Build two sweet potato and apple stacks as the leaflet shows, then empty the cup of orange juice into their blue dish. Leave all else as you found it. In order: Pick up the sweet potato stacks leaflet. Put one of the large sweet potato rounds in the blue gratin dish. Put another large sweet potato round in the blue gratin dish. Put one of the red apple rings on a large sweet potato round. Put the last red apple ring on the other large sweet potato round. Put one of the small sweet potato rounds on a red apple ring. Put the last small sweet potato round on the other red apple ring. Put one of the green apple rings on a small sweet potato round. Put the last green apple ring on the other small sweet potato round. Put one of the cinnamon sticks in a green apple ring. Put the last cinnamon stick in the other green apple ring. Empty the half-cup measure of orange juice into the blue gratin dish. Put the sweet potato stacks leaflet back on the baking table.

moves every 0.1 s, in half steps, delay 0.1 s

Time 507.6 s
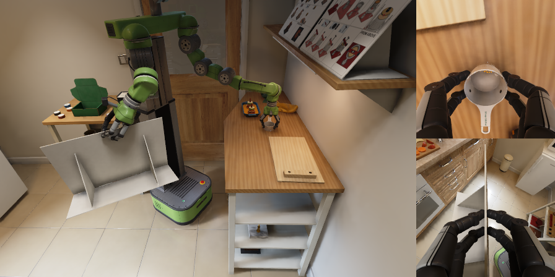C534 R407605425433573483456480588000t518494645i518508646m482508646r482495646e427583506 L598692576500600500404500527054t519535646i518465646m482464646r482536646e528614607

hold
hold
hold
hold
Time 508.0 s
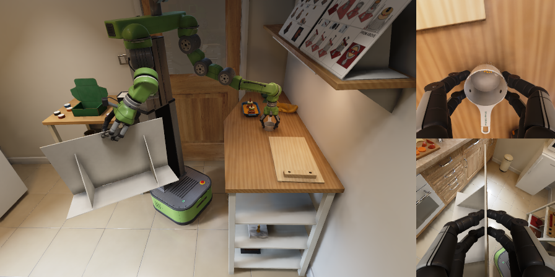C534 R407605424433572483456480588000t518494645i518508646m482508646r482495646e427583506 L598692576500600500404500527054t519535646i518465646m482464646r482536646e528614607

hold
hold
hold
hold
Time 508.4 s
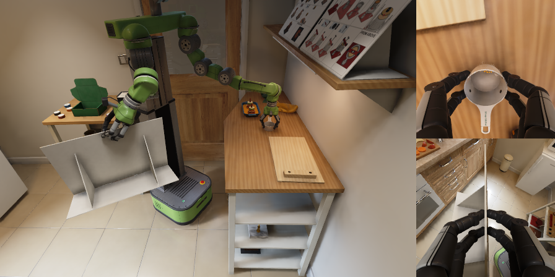C534 R407605424433572483456480588000t518494645i518508646m482508646r482495646e427583506 L598692576500600500404500527054t519535646i518465646m482464646r482536646e528614607

hold
hold
hold
hold
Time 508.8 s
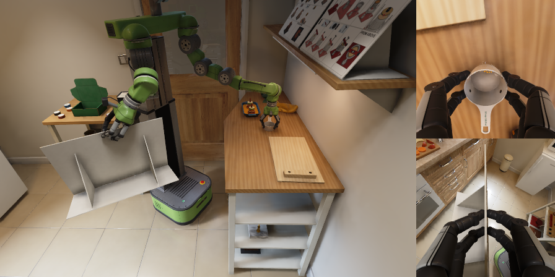C534 R407605424433572483456480588000t518494645i518508646m482508646r482495646e427583506 L598692576500600500404500527054t519535646i518465646m482464646r482536646e528614607

hold
hold
hold
hold
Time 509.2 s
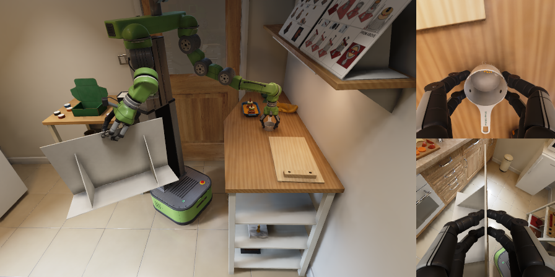C534 R407605424433572483456480588000t518494645i518508646m482508646r482495646e427583506 L598692576500600500404500527054t519535646i518465646m482464646r482536646e528614607

hold
hold
hold
Lt500490499i500513498m500515498r500486498
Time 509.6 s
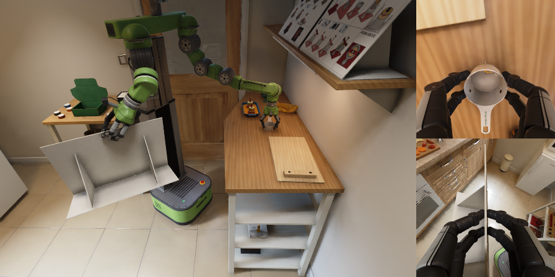C534 R407605424433572483456480588000t518494645i518508646m482508646r482495646e427583506 L598692576500600500404500527054t519535646i518465646m482464646r482536646e528614607

Lt500497500i500504500m500505500r500495500
Lt500501500i500499500m500499500r500501500
Lt500501500i500499500m500499500r500501500
Lt500502500i500498500m500498500r500502500
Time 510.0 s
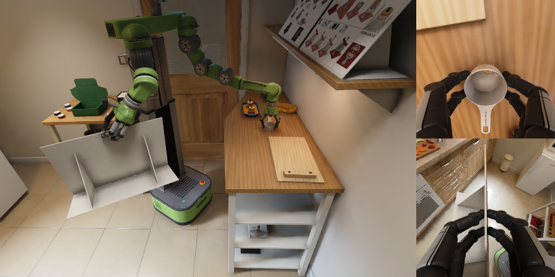C534 R407605424433573483456480588000t518494645i518508646m482508646r482495646e427583506 L598692576500600500404500527057t519537647i518464647m482462647r482537647e528614607

Lt500502500i500498500m500498500r500502500
Lt500506500i500494500m500495500r500505500
Lt500508500i500492500m500492500r500508500
Lm500494500r500506500
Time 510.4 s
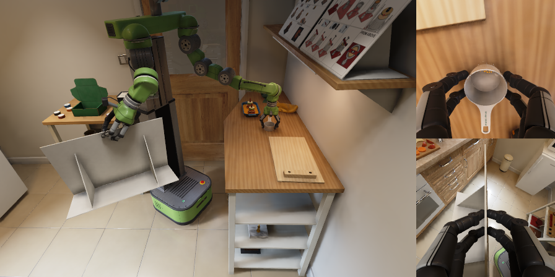C534 R407605424433572483456480588000t518494645i518508646m482508646r482495646e427583506 L598692576500600500404500527064t519541647i518460647m482459647r482541647e528614607

hold
L498494502
L498474502
L499450504
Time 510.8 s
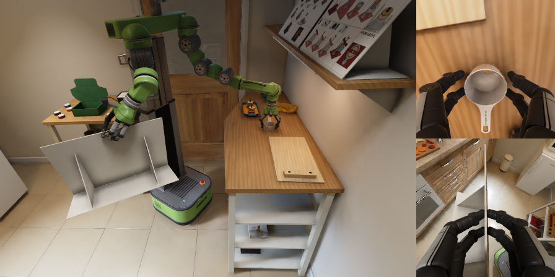C534 R407605424433572483456480588000t518494645i518508646m482508646r482495646e427583506 L598691576500600500404500527075t519546647i518455647m482455647r482545647e528614607

L499422508
L495406517
L491404538
L487414561e485490529
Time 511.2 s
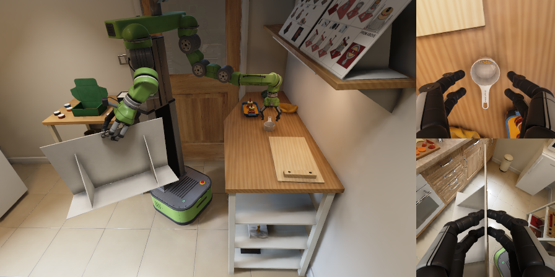C534 R407605424433572483456480588000t518494645i518508646m482508646r482495646e427583506 L597675578501600500404501527075t519546647i518455647m482455647r482545647e526610609

L485422574
L485428576
L487440565
L489454551
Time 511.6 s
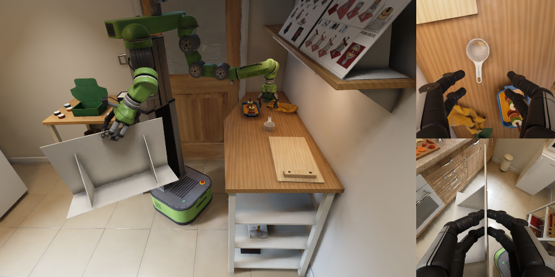C534 R407605425433573483456480588000t518494645i518508646m482508646r482495646e427583506 L595659592501600500404501527075t519546647i518455647m482455647r482545647e521608615

L493476530
hold
hold
L498498502
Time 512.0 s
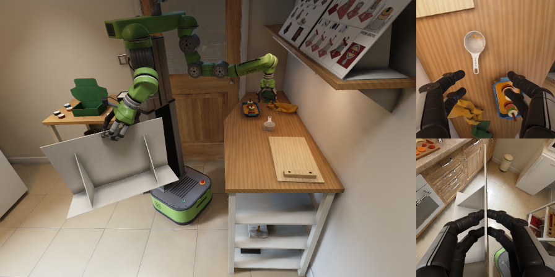C534 R407605425433572483456480588000t518494645i518508646m482508646r482495646e427583506 L593655597500600500404500527075t519546647i518455647m482455647r482545647e520606618

hold
R501496504
R517498503500496500500
R539502503500492500500
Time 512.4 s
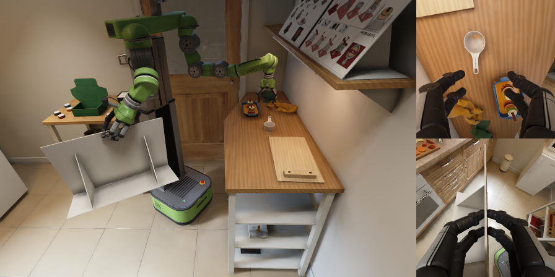C534 R408605424433572483456480588000t518494645i518508646m482508646r482495646e427583506 L593654597500600500404500527075t519546647i518455647m482455647r482545647e520606618

R562504503500490500500 L500500502
R578506504500488500500
R593508508500484500500
R600510513500482498500
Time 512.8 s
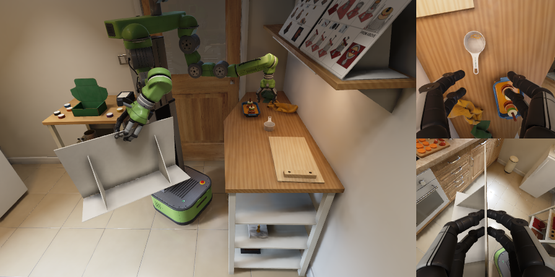C534 R422607424434572478449480584000t518494645i518508646m482508646r482495646e432583506 L594655597500600500404500527075t519546647i518455647m482455647r482545647e520606618

R600508517500482498500
R599508519500482500500
R598508523500482500500
R598510527500482498500
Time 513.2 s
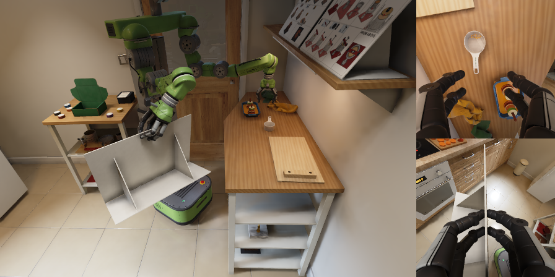C534 R443609427438572470439480576000t518494645i518508646m482508646r482495646e440584509 L594655597500600500404500527075t519546647i518455647m482455647r482545647e520606618

R597508533500482498500
R596508538500482500500
R593508540500482500500
R591510545500482498500
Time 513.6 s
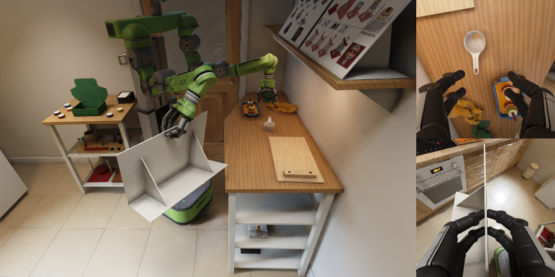C534 R464612433442572462429480568000t518494645i518508646m482508646r482495646e448584513 L594655597500600500404500527075t519546647i518455647m482455647r482545647e520606618

R590510549500482498500
R586508552500484500500
R585508554500484500500
R584510558500482498500
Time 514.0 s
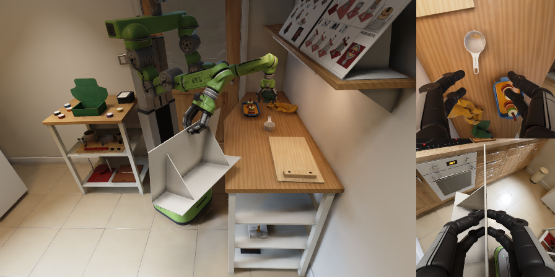C534 R484614443448572455422480559000t518494645i518508646m482508646r482495646e455585518 L594655597500600500404500527075t519546647i518455647m482455647r482545647e520606618

R580510563502482498500
R577508566502482500500
R575508568500482500500
R572510573500482498500
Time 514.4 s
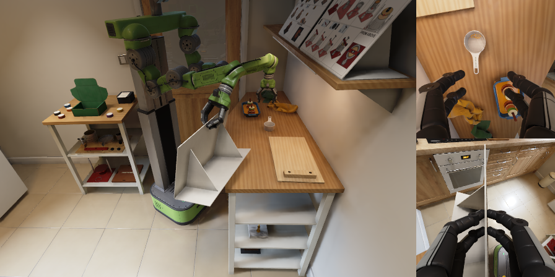C534 R501617456454572449414480548000t518494645i518508646m482508646r482495646e462585524 L594655597500600500404500527075t519546647i518455647m482455647r482545647e520606618

R568508575500484498500
R565508578502484500500
R561508581502482500500
R559510583500482500500
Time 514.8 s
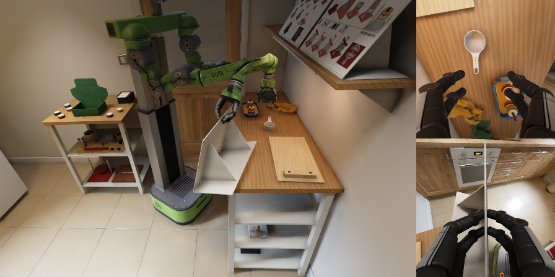C534 R517619472461573443409480537000t518494645i518508646m482508646r482495646e468585532 L594655597500600500404500527075t519546647i518455647m482455647r482545647e520606618

R556510586500482498500
R550508587500484498500
R546508589502484500500
R542508590502482500500
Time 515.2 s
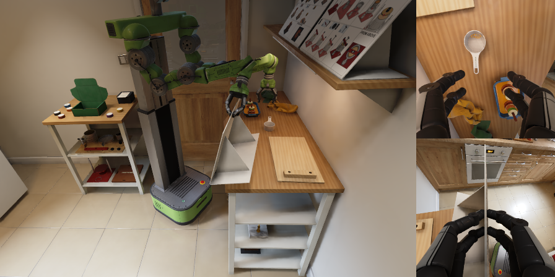C534 R529621490469572439405480525000t518494645i518508646m482508646r482495646e472586541 L594655597500600500404500527075t519546647i518455647m482455647r482545647e520606618

R539510593502482500500
R535508593500484500500
R530506588500486500500
R522506579502486498500
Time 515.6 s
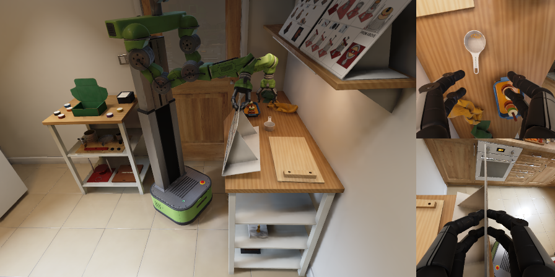C534 R538624509476572435403480513000t518494645i518508646m482508646r482495646e476586550 L594655597500600500404500527075t519546647i518455647m482455647r482545647e520606618

R516506564502488498500
R508506545500492500500
R502512524500496500500
R499520506
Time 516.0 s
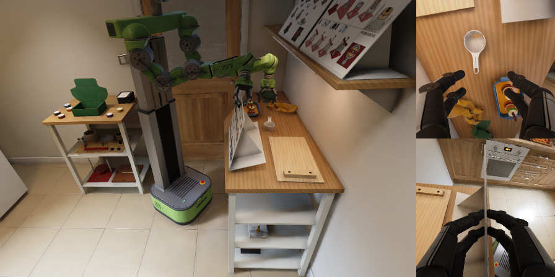C534 R542625522481573434402480506000t518494645i518508646m482508646r482495646e477586557 L594655598500600500404500527075t519546647i518455647m482455647r482545647e520606618

R500524498502498500500
R506518497502496498500
R518512499502490498500
R530508499504484497500
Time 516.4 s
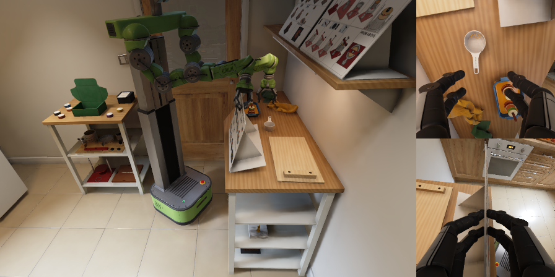C534 R544630522483573434402481504000t518494645i518508646m482508646r482495646e477590557 L594655597500600500404500527075t519546647i518455647m482455647r482545647e520606618

R538510499506480497500t500513493i500477487r500519490
R540512497508480497500
R540514495508480497500
R538516495507480495500
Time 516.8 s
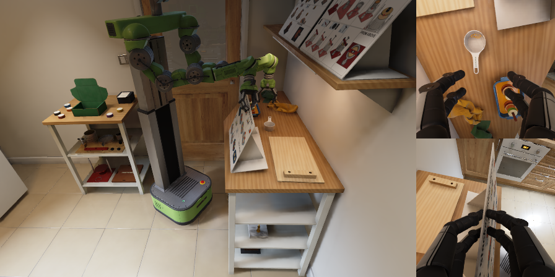C534 R553633521492576436402482490000t518494646i518507645m482508646r482494646e480592557 L594655598500600500404500527075t519546647i518455647m482455647r482545647e520606618

R536518496509480494500i500478487m500478488
R534518496509482496500
R526516497508484497500t500515492i500479489m500479489r500521489
R518512497506488497500
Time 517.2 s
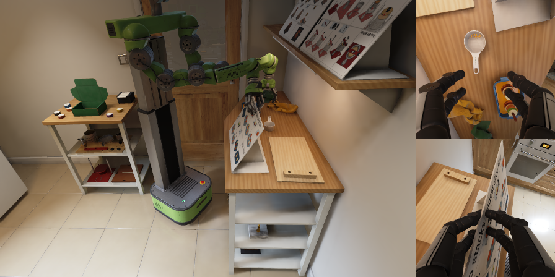C534 R562637521502580440404485477000t518492646i518507645m482507645r482493647e483594556 L594655597500600500404500527075t519546647i518455647m482455647r482545647e520606618

R508508499t500516491i500480489m500480489r500522487
Re502528498
Re500528498 Le504498499
hold
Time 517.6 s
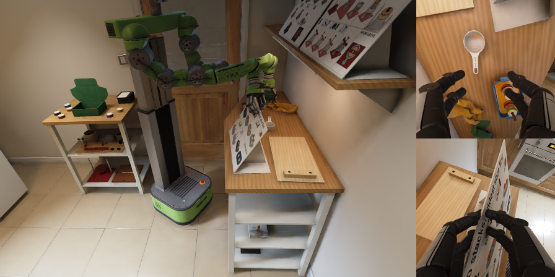C534 R564637520505580441405486473000t518492646i518507645m482508645r482493647e484595555 L593654597500600500404500527075t519546647i518455647m482455647r482545647e520606618

hold
Rt500513494i500484492m500484492r500517491
Rt500504499i500494498m500494498r500506498
Rt500499500i500501500m500501500r500499500
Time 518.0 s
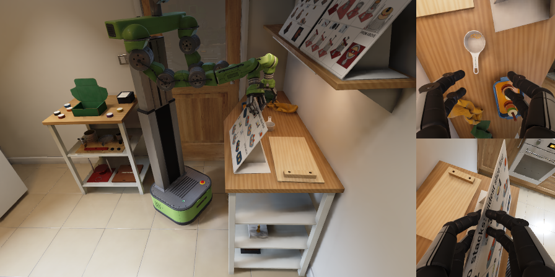C534 R564637520505580441405486473000t518492646i518507645m482508645r482493647e484597555 L594655597500600500404500527075t519546647i518455647m482455647r482545647e520606618

Rt500499500i500501500m500501500r500499500
R496506499t500498500i500502500m500502500r500498500
Rt500497500i500502500m500502500r500497500
Rt500494500i500506500m500505500r500493500
